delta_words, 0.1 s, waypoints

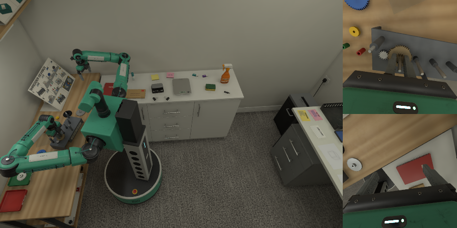R -750 1192 1362, -1 100 0, 28 0 96, 110. L -853 1319 814, 0 100 0, 20 0 98, 18. Base. Camera 1406, 0 79 61, 100 0 0

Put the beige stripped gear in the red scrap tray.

R right 0 L up 42 tipaway 0 close 18 B500501500
